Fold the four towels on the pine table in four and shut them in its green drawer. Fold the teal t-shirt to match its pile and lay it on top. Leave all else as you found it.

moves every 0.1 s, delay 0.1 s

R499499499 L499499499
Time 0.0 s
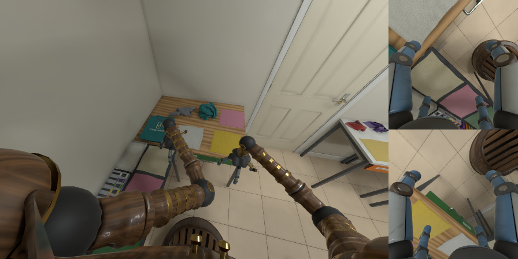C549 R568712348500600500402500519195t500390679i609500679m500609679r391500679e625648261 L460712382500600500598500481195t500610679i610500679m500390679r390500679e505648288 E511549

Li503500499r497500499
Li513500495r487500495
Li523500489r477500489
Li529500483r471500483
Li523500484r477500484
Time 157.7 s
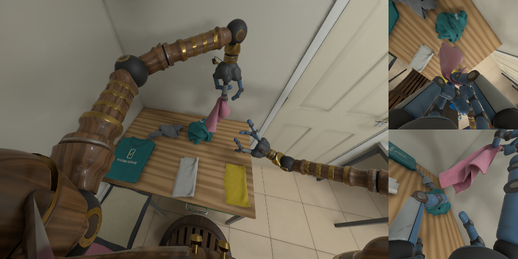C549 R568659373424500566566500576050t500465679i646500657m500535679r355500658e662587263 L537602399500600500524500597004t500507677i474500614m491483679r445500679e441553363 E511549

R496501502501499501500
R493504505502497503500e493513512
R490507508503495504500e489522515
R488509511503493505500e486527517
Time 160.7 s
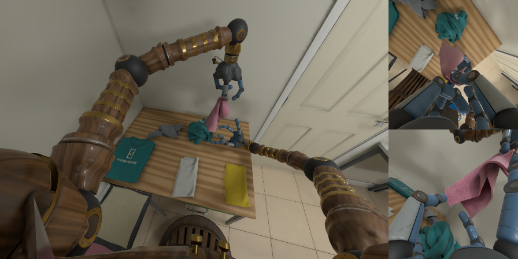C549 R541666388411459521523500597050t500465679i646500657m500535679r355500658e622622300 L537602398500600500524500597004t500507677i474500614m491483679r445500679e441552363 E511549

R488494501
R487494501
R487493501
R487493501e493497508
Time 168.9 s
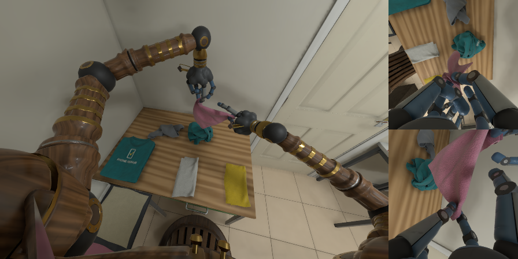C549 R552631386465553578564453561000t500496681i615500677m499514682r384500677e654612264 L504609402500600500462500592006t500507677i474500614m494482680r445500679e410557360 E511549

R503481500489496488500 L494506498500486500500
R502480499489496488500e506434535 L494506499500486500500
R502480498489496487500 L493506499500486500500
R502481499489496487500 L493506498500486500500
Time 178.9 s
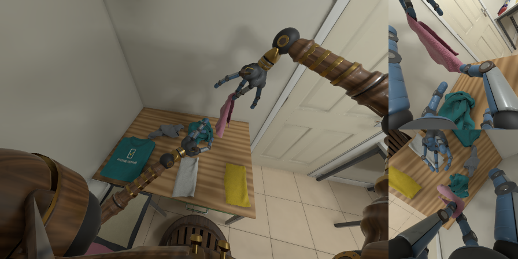C549 R552600394459591510523499597000t500496681i615500677m498513682r384500677e641559305 L518657373580500560560500420050t500535679i646500657m500465679r354500657e386663258 E511549

hold
hold
R500498498 L500499499
hold
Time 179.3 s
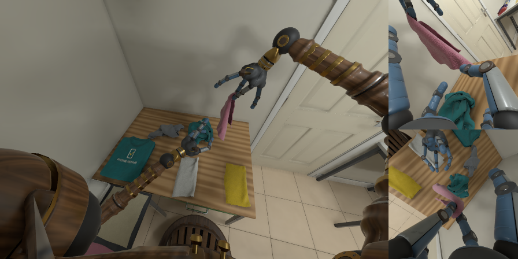C549 R552600394459591510523499597000t500496681i615500677m498513682r384500677e641559305 L518657373580500560560500420050t500535679i646500657m500465679r354500657e386663258 E511549

hold
R499499499499500500500
hold
hold
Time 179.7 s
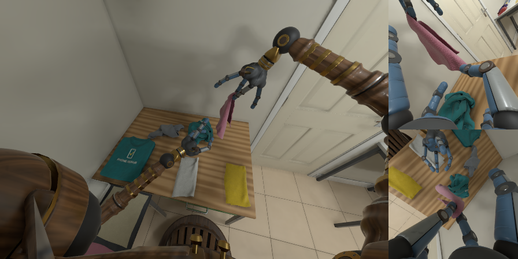C549 R552599394459591509523500597000t500496681i615500677m498513682r384500677e641559305 L518657373580500560560500420050t500535679i646500657m500465679r354500657e386663258 E511549

hold
L500499498
hold
hold
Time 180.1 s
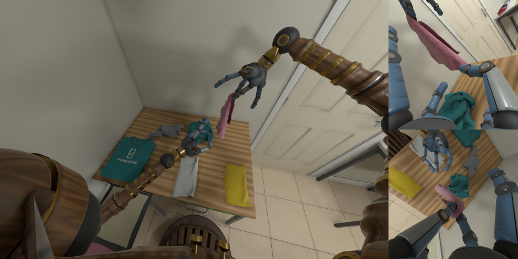C549 R552599394459591509523500597000t500496681i615500677m498513682r384500677e641559305 L518657373580500560560500420050t500535679i646500657m500465679r354500657e386663258 E511549

hold
hold
hold
hold
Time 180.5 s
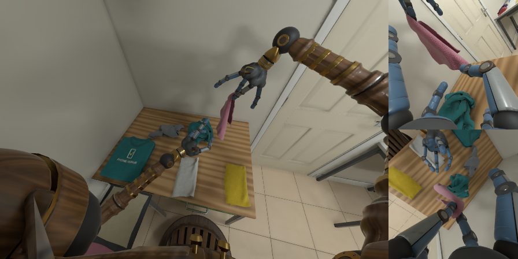C549 R552599394459591509523500597000t500496681i615500677m498513682r384500677e641559305 L518657373580500560560500420050t500535679i646500657m500465679r354500657e386663258 E511549

hold
hold
hold
hold
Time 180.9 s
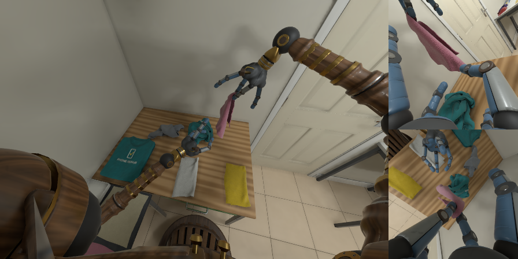C549 R552599394459591509523500597000t500496681i615500677m498513682r384500677e641559305 L518657373580500560560500420050t500535679i646500657m500465679r354500657e386663258 E511549

hold
hold
hold
hold
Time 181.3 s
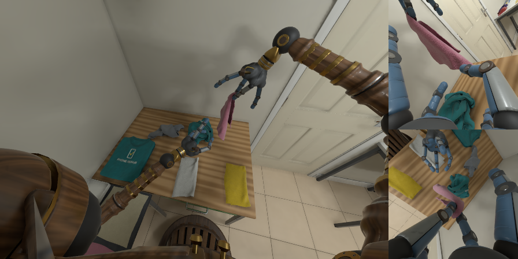C549 R552599394459591509523500597000t500496681i615500677m498513682r384500677e641559305 L518657373580500560560500420050t500535679i646500657m500465679r354500657e386663258 E511549

hold
hold
hold
hold
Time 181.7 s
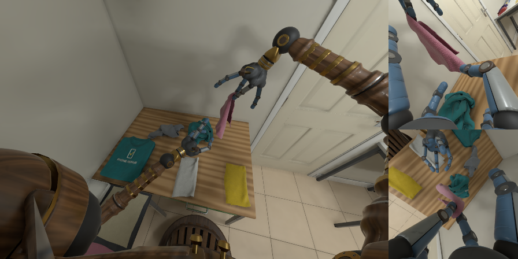C549 R552599394459591509523500597000t500496681i615500677m498513682r384500677e641559305 L518657373580500560560500420050t500535679i646500657m500465679r354500657e386663258 E511549

hold
hold
hold
hold
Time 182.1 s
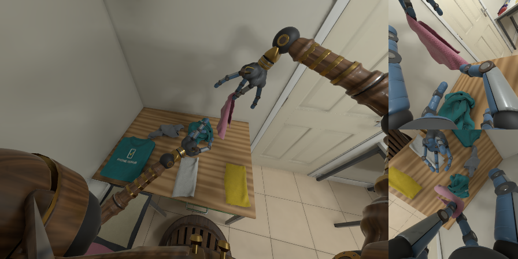C549 R552599394459591509523500597000t500496681i615500677m498513682r384500677e641559305 L518657373580500560560500420050t500535679i646500657m500465679r354500657e386663258 E511549

hold
hold
hold
hold
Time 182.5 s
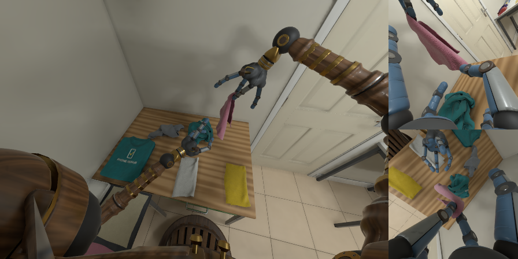C549 R552599394459591509523500597000t500496681i615500677m498513682r384500677e641559305 L518657373580500560560500420050t500535679i646500657m500465679r354500657e386663258 E511549

hold
hold
hold
hold
